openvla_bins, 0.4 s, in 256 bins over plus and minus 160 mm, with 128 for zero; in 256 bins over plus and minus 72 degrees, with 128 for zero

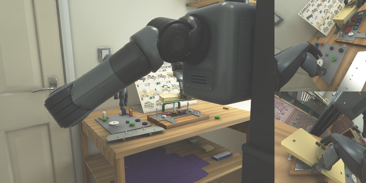R 258 16 1146, 5 98 18, 13 17 -98, 83, tips 16 -2 123, 28 97 124, 6 98 125, -17 98 121. L -66 61 972, 4 98 19, -4 19 -98, 45, tips 16 -16 124, 26 -77 125, 6 -78 125, -13 -40 66. Base. Camera 356, -4 -98 -18

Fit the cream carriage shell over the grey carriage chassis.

98 135 112 127 102 123 181 129 128 128 128 128 128 128 128 128 128 128 128 128 128 128 128 128 128 121 128 128 128 128 128 128 128 128 128 128 128 128 128 128 128
